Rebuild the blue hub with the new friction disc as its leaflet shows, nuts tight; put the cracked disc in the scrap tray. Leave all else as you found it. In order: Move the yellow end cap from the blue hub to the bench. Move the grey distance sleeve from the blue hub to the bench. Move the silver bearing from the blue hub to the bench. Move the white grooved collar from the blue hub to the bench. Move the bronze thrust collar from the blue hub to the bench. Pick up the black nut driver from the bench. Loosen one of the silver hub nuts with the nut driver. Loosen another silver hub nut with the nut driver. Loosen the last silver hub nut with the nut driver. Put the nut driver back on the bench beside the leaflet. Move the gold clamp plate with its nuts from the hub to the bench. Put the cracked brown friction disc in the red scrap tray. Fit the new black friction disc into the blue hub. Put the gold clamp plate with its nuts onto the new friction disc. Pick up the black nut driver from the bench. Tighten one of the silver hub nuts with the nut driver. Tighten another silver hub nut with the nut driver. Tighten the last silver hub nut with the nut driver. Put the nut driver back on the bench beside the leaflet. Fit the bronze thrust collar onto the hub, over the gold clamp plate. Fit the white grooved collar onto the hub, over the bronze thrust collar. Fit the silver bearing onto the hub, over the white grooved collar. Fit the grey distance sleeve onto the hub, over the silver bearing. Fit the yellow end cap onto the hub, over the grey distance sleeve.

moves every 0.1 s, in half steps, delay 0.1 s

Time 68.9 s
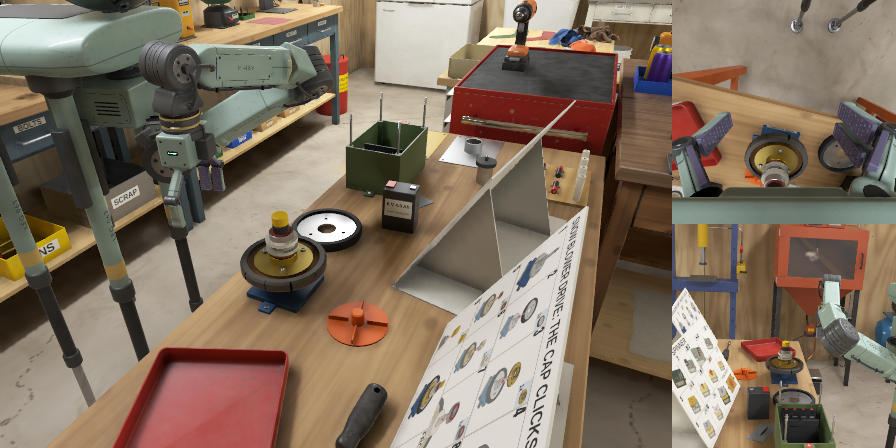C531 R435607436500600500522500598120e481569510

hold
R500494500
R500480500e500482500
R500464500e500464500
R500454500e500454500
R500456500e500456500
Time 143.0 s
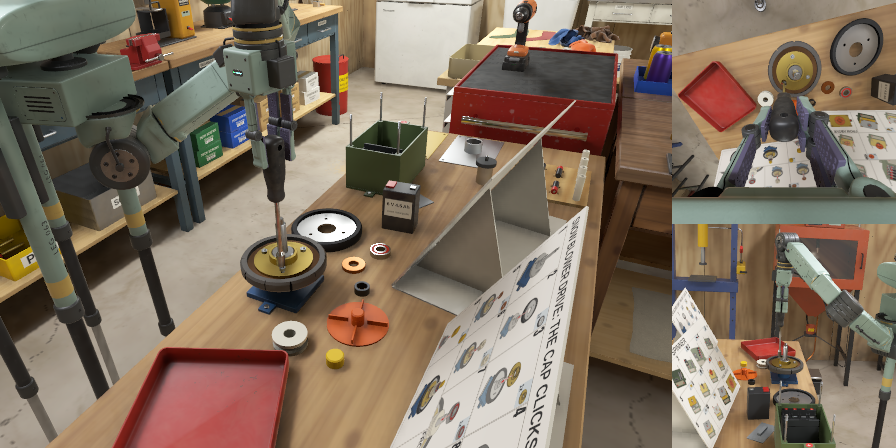C531 R473571413501600499570500571031e464553492

R499508501500570500500
R500514500
R500510500
R500506500500500500500
hold
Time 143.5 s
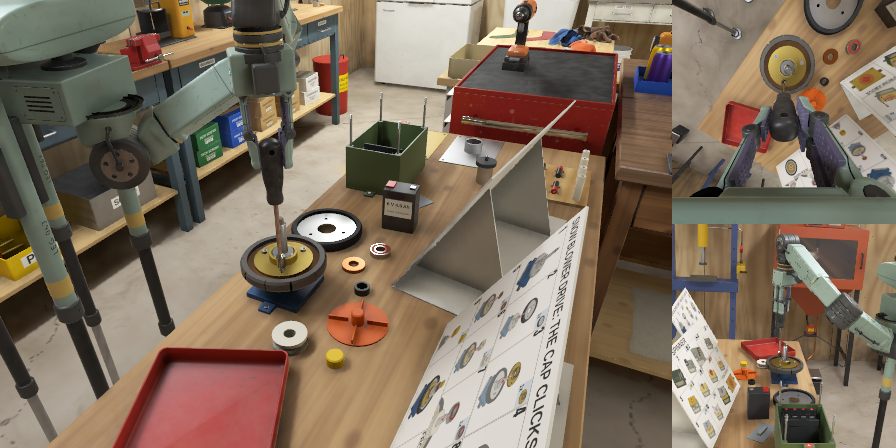C531 R473572413501600498596499526031e465555493

hold
R501506499500450500500e483476509
R503506497501400501500
R504506498501380501500e475466510
R504506498503378500500e487482502
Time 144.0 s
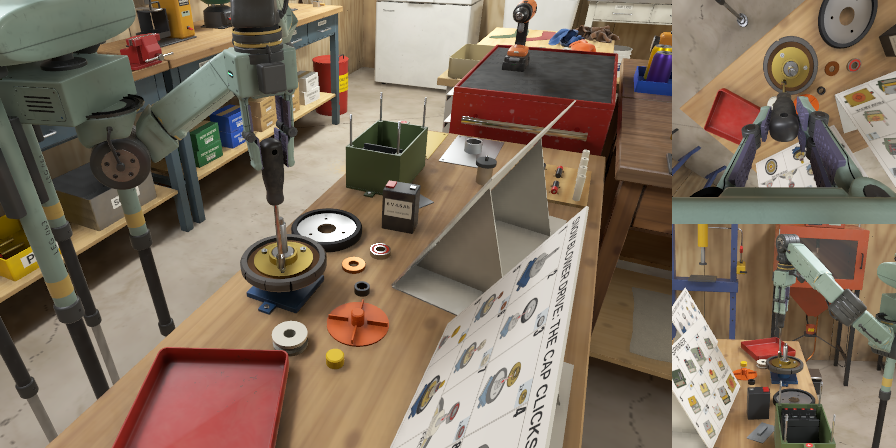C531 R473572413501600499588499548031e462550494

R503506500503378500500e497494497
R503506500503380500500e501500496
R503506500503380500500e503504494
R503506500501378501500e494494497
R504506501501378501500e490488502
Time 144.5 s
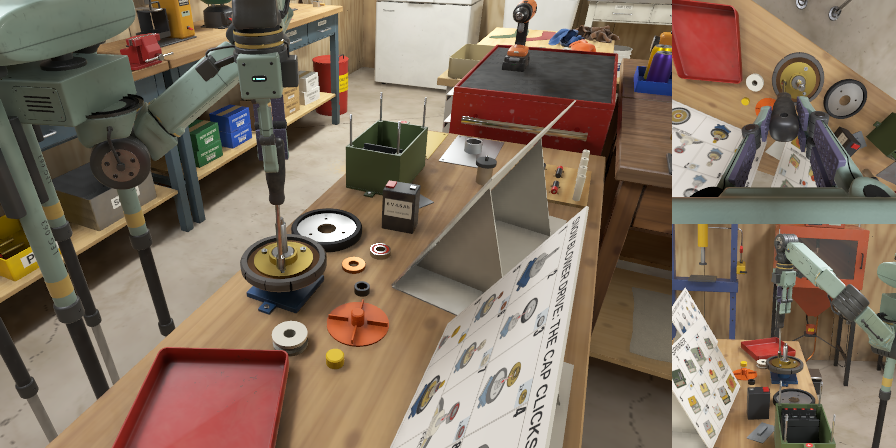C531 R473572412501600501486499599031e460548493

R503506503501378501500e496494502
R501506501503380500500e500500500
R501506501503378500500e501502501
R501506501501380501500e501502501
R502506504501380501500e502504504
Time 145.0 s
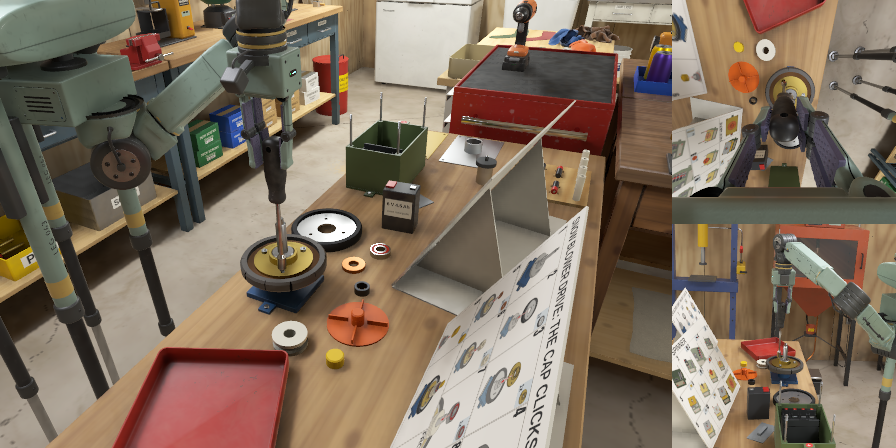C531 R474572413500600502405499530031e459546494

R500506503501380501500e500502506
R499506501501380501500e500502506
R499506501501380501500e499502504
R499506501501380501500e499502507
R499506501501378501500e499502507
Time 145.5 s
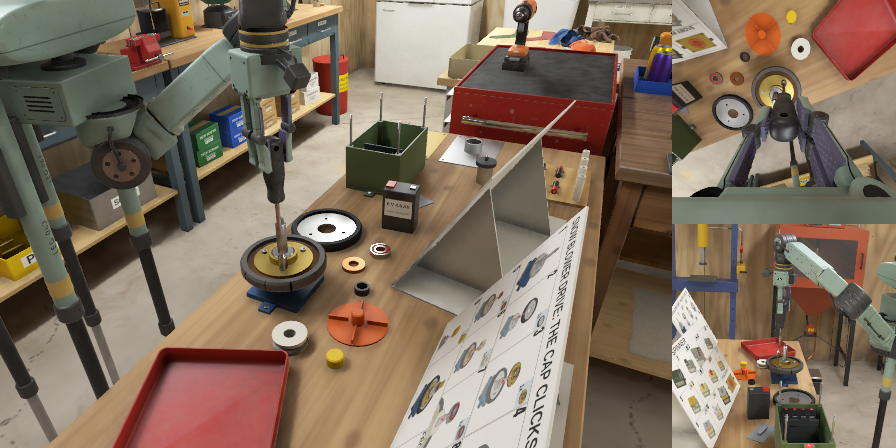C531 R474572413499600500429499429031e459546495

R499506501501378501500e500504508
R500506500500380503500e502504507
R500506500501378501500e500502506
R499506499500380500500e500502503
R499506499500382500500e500504503
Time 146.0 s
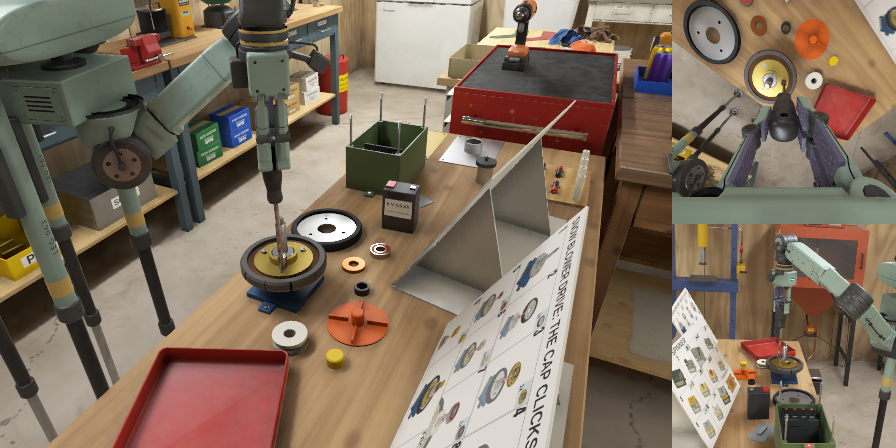C531 R473572413498600499533499406031e458546496

R500506497500380500500e501502501
R500504497500388500500e503500500
R501498496500434500500
R501492496500490500500
R499490499500550500500e521524486
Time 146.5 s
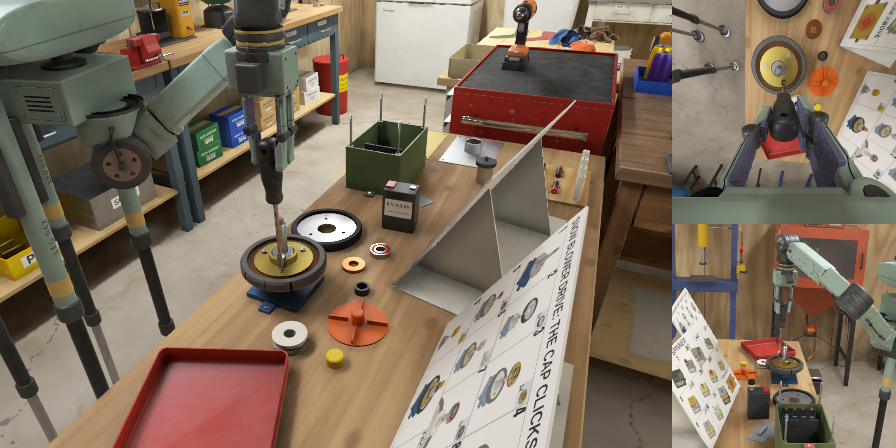C531 R473572413500600498595499470031e458546496

R499494501500594500500e535544483
R501500501500612500500
R501500501500616500500e515522489
R500500503500618500500e501502499
R502498504500616500500e496494502
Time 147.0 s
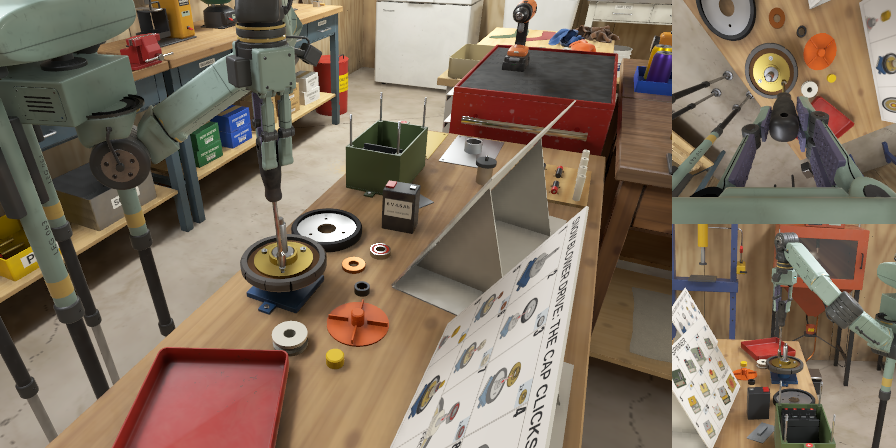C531 R473571413499600498545499410031e464553492

R501500501500618500500e496494502
R503500500500618500500e494492500
R503500500499616501500e496492499
R503500500499618501500e497496500
R503500500499618499500e496494499
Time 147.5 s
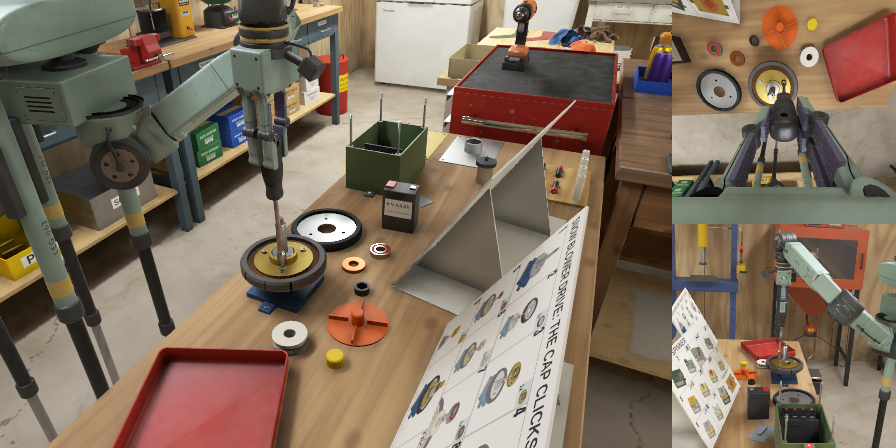C531 R473571413497600501442499419031e463552492

R501498499499618499500e496494499
R501498499500616500500e497496497
R501500499500618500500e498496496
R501500499500616500500e500498497
R500500497500616500500e501500499
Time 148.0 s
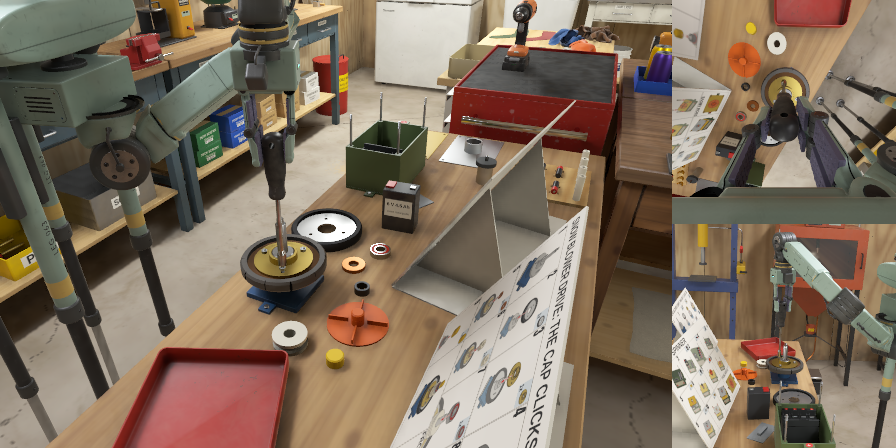C531 R474571413499600502401499515031e463551492

R500500497499618501500e501500499
R500500497499618501500e500502500
R499498499500618500500e501504499
R499498499500618500500e503504500
R497500497500616500500e504506501
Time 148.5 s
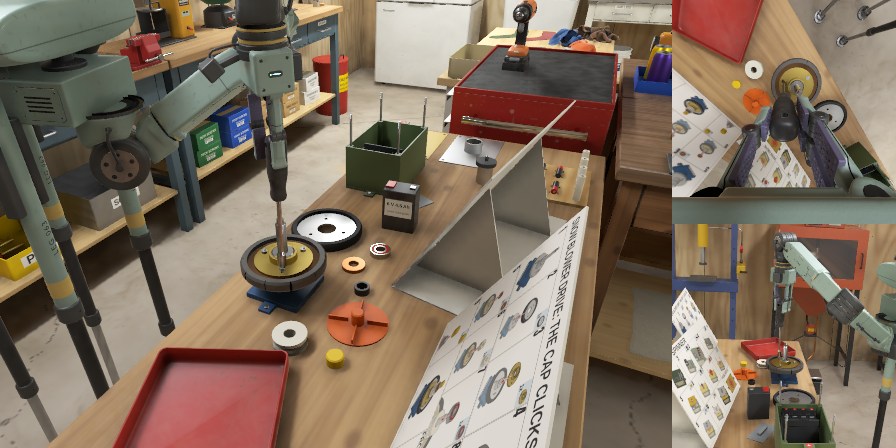C531 R474571413501600502469499595031e463551491

R497500497500618500500e503506503
R497500500500618500500e503506503
R497498500499620501500e502506504
R497500500499616501500e502506504
R499500501500606500500e503504503
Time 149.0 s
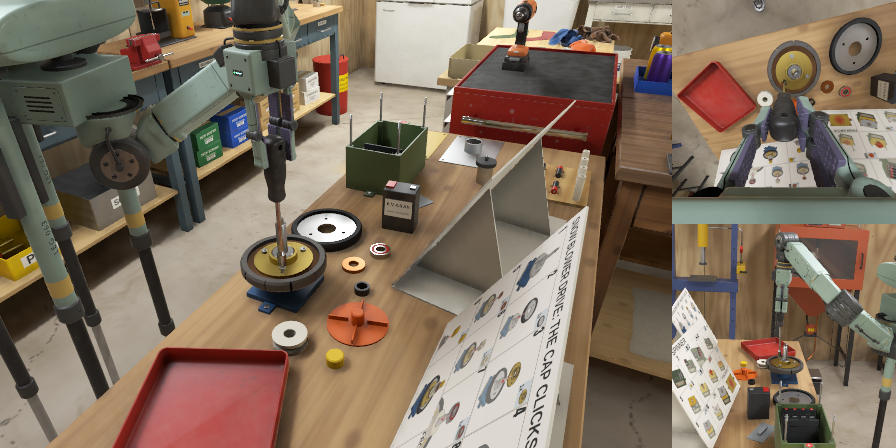C531 R473571412502600500571499570031e464553492

R499506501500566500500
R499514499500524500500e503506506
hold
R500506500
R501506501
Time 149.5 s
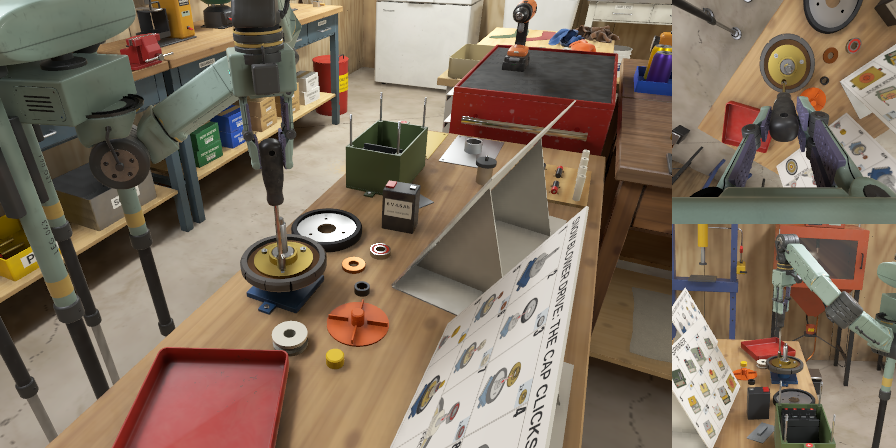C531 R473572412501600499597499526031e465554492

hold
R501506501500492500500
R503506500500452500500
R503506500501412501500
R503506500503392500500e478470507
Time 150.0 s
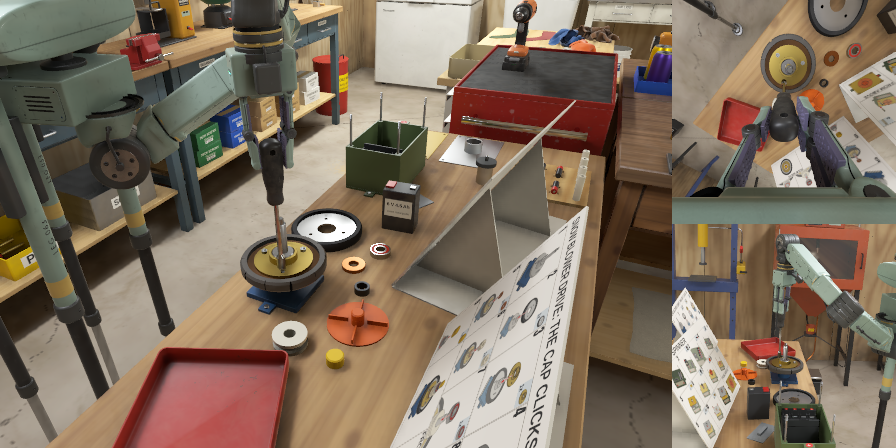C531 R473572412501600498592500539031e464552493

R503506500503386500500e486482501
R504506501501388501500e497496497
R504506501501386501500
R504506501501386501500e490486499
R501506501503384500500e499496499
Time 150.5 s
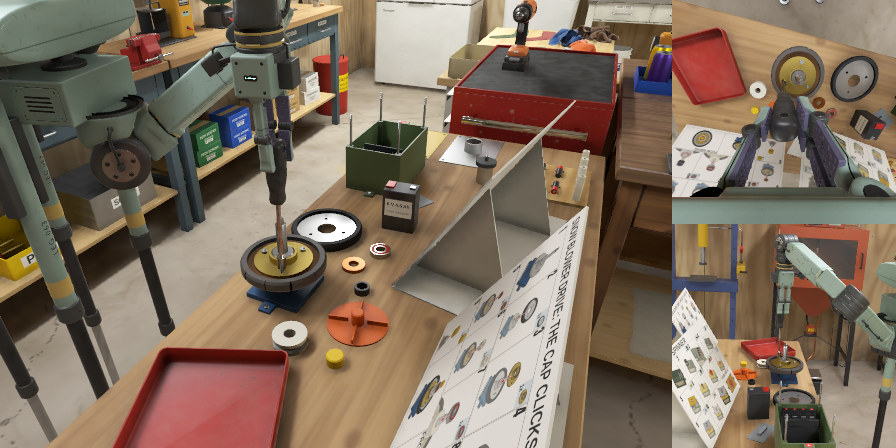C531 R474572412502600500516500599031e459547494

R503506503501386501500e503502497
R503506503501388501500e501502499
R502506504501388501500e503504500
R500506503501386501500e503502500
R500506503501388501500e501502501
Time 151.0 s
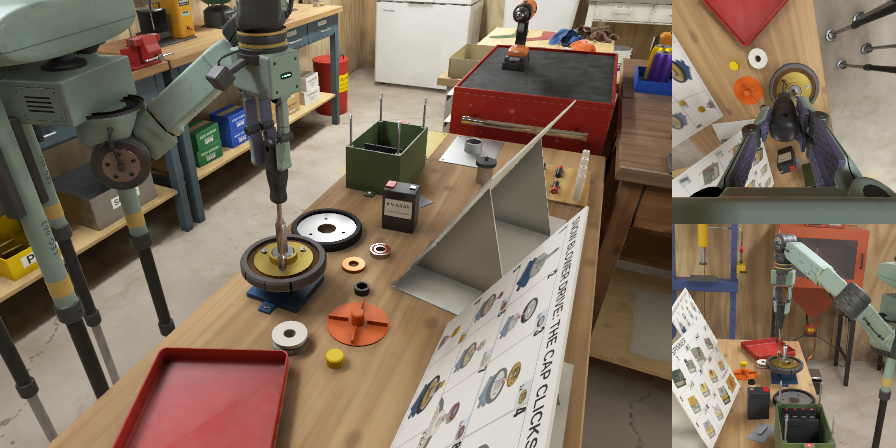C531 R474572413501600501429499570031e459546494

R499506501501388501500e501502501
R499506501501386501500e500502503
R499506501501386501500e500502506
R499506501501388501500e500504506
R499506501501388501500e500504506
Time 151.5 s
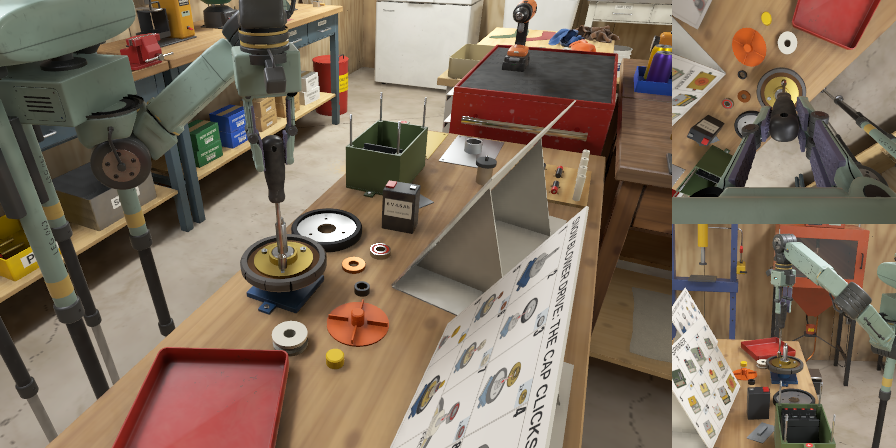C531 R474572413499600501407499464031e459546494

R497506500500388500500e500504506
R497506500500386500500e500502506
R499506499500388500500e500502506
R500506497501388501500e500502506
R500506497501388501500e502502504
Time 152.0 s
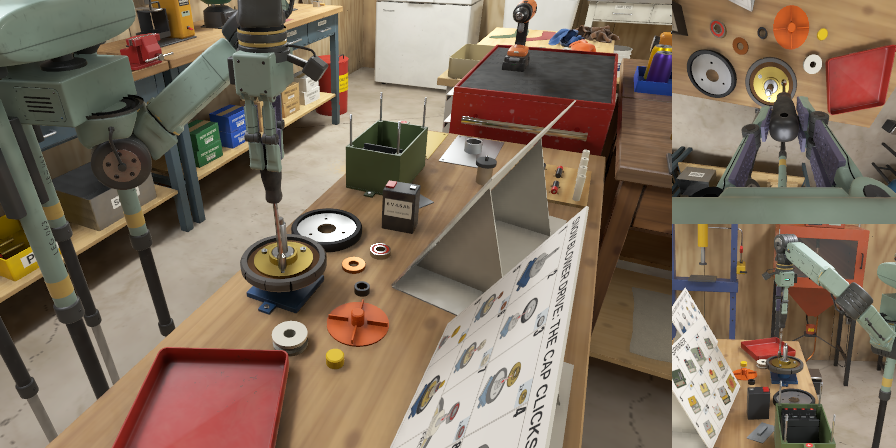C531 R473572413498600499483499401031e458546496

R500506497500386500500e500502506
R500506497500386500500e500502506
R501504499500396500500e500502503
R499492501499436499500
R499482504499490499500e501504501
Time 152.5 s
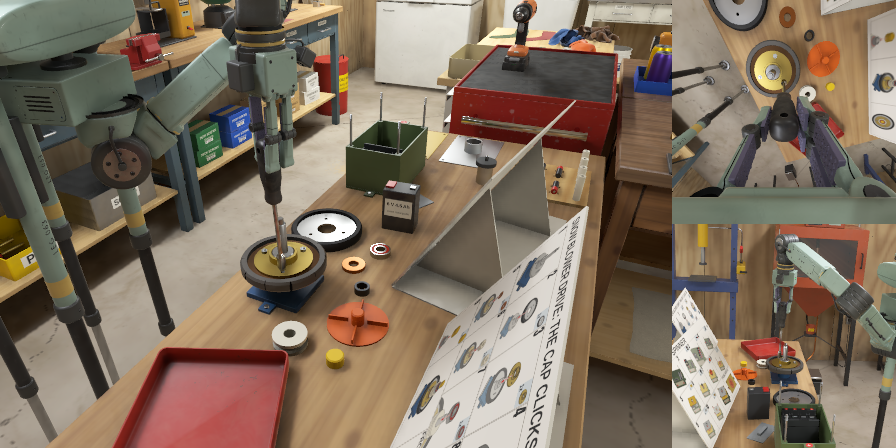C531 R473572413499600498574499433031e458546496

R499484504499548499500e521524492
R503494503500590500500e533542484
R507500504500608500500
R510500504500610500500e514520491
R514500505500610497500e500498500
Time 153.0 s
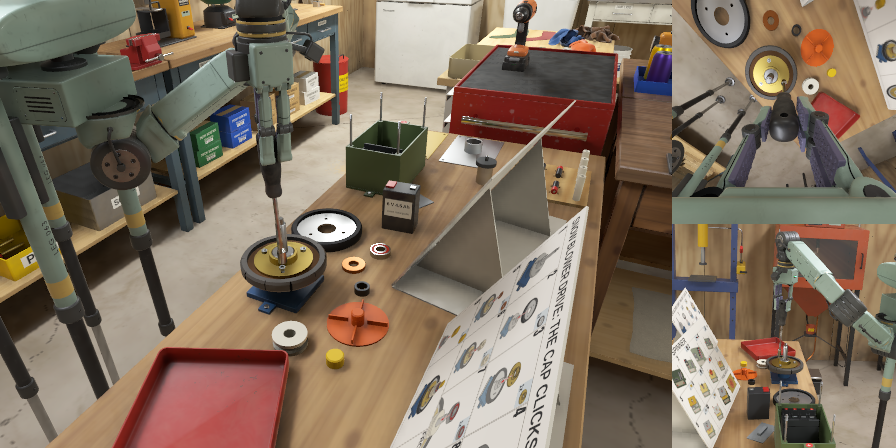C531 R473569414499600497535498406031e463553494

R516498506500610497500e494492503
R519500509500612497500e494492503
R520500510499612499500e493492505
R520500510499614499500e495492506
R519500512500612497500e495492506
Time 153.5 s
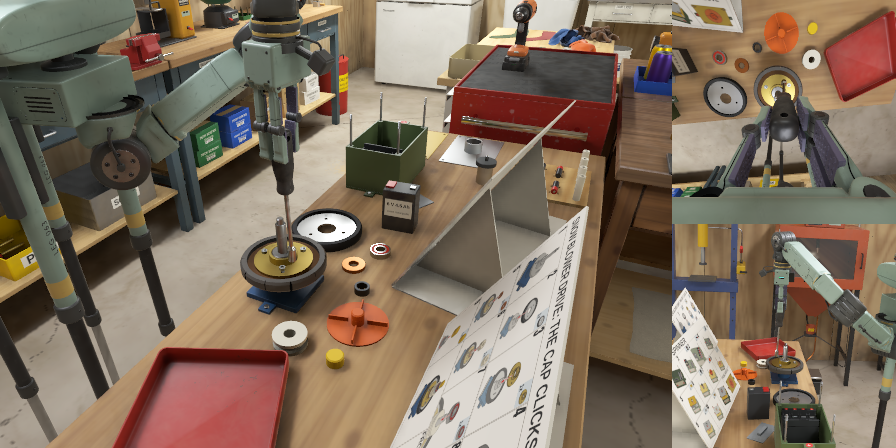C531 R478570416498600499437498422031e463552494

R518500516500612497500e495494509
R516498518501612499500e493496510
R512498519501610499500e495496512
R509500519500610497500e495498514
R507500519500614497500e495500517
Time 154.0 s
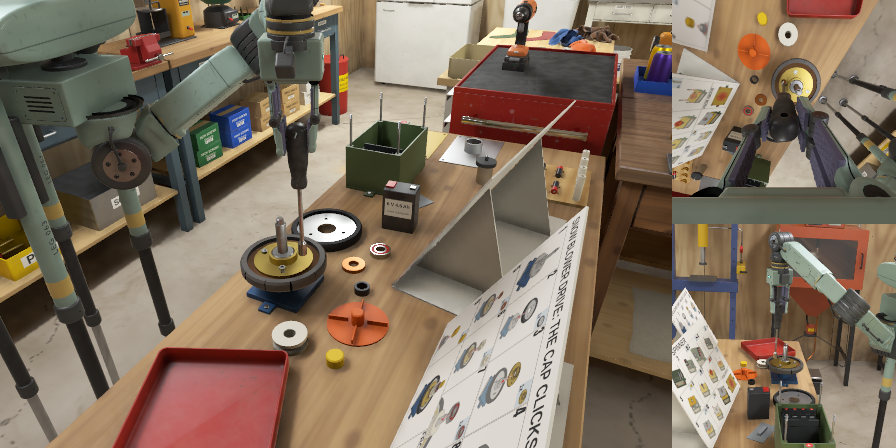C531 R482569420499600501401499514031e461550497

R502498518500610500500e495502514
R500498518500612500500e497502516
R497500516501614499500e497502516
R495500514501612499500e497502516
R494500513501610499500e498504514
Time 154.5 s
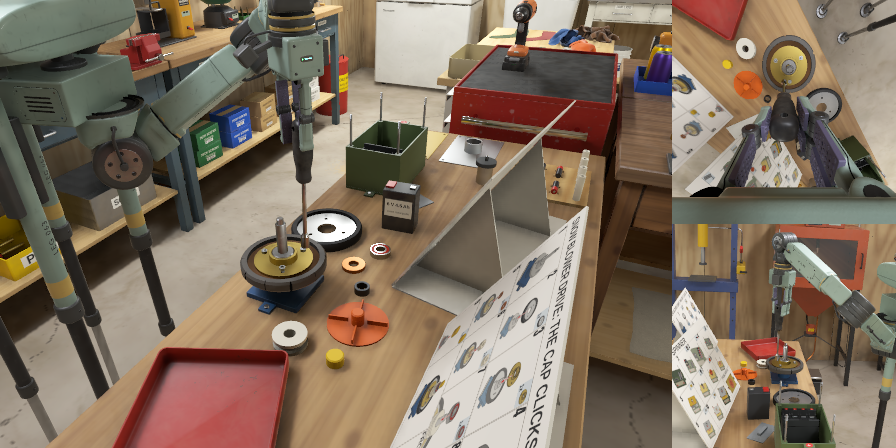C531 R483569425502600500464500593031e460551502

R492500512500612500500e498506514
R492500509500610500500e498506511
R493498505500612500500e500506508
R494498503500604497500e503506506
R496500502500564497500
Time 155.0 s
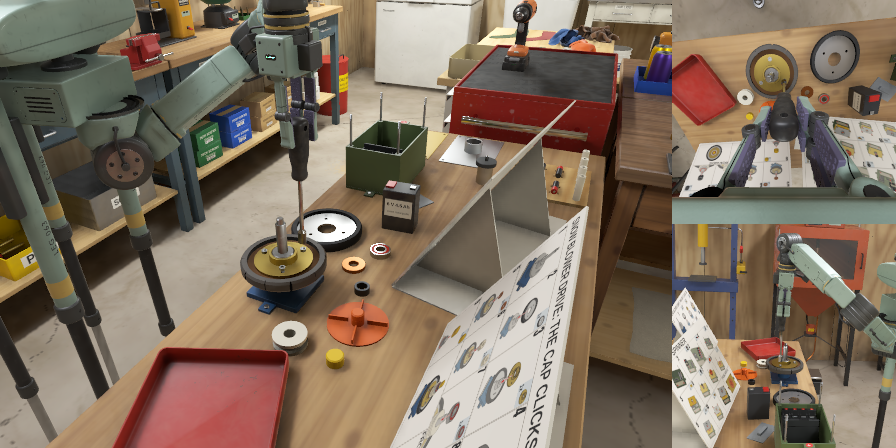C531 R481569428502600498562500578031e460552505

R499500501500522500500e499500501
hold
R500498500500500500500
R500500500500504500500
R500506503499514499500
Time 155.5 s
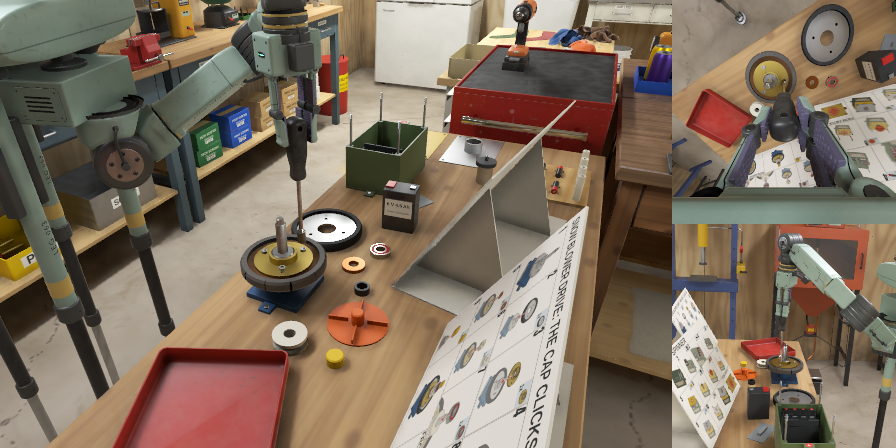C531 R481569428502600498582500557031e460553506

R499510507496524499500
R499512507496524499500
R500512506497518500500
R500514503500510500500
R499514501
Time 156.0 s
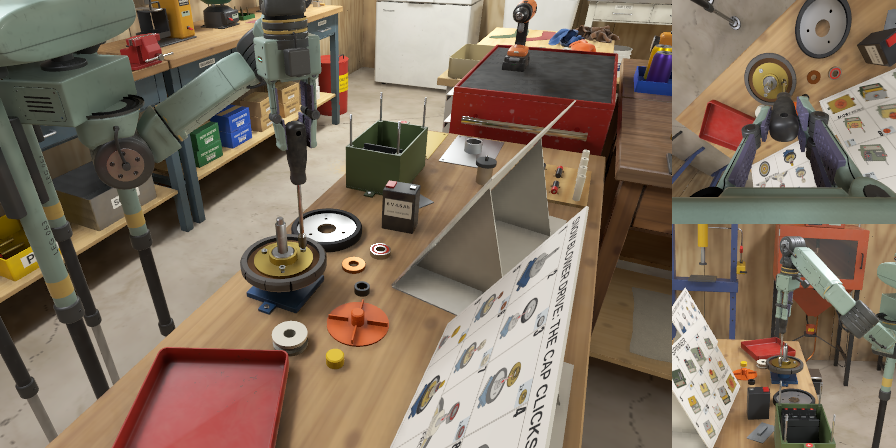C531 R481572429502600495591500542031e462558508

hold
hold
hold
R499506499501452501500
R497506497501402501500e465454514
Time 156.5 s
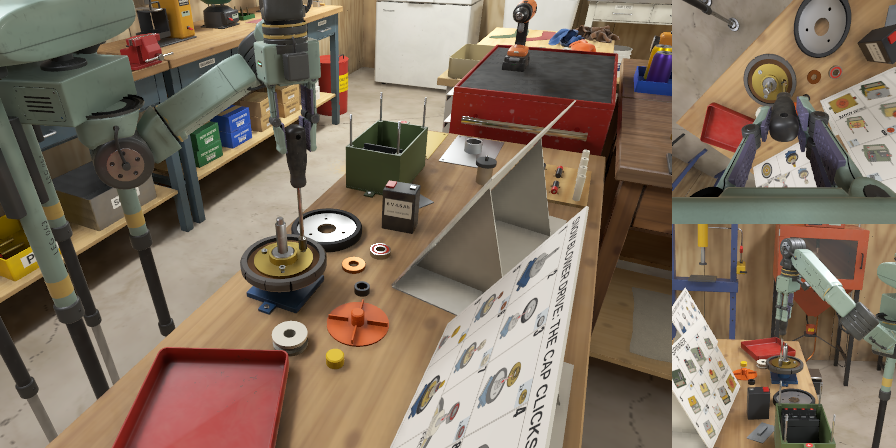C531 R480573430503600495591500541031e462559509

R496506496501382501500
R497506494501380501500e472460499
R498506493501380501500e495484488
R501502493501382501500e502490483
R503500494500384500500e502490483
